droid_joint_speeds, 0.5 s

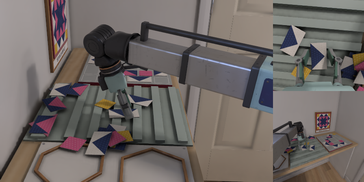R joints -11 92 132 128 -12 -108 -38, 703 82 30, -23 -25 -94, -73 68 0, 58. Torso joints 546. Base. Camera 141 730 510, 57 -70 -44, -76 -65 4

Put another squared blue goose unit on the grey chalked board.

[0.01, 0.03, 0.005, 0.005, -0.01, -0.02, -0.02, 0.52, 0.000, 0.000, 0.000, 0.000]
